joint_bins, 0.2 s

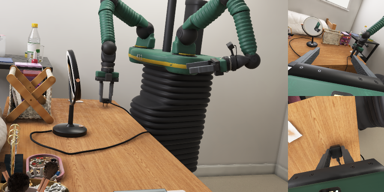R joints -5 60 36 105 -59 32 2, 420 57 795, 2 8 -100, -97 26 0, 36. L joints 92 46 -4 110 51 94 20, 237 464 1021, 81 -54 -23, -54 -84 5, 110. Torso joints 663. Base. Camera 1232 1608 1155, -55 -82 -18, -84 54 10

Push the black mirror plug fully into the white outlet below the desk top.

127 127 127 129 127 127 129 0 128 128 128 128 128 128 128 255 128 128 128 128
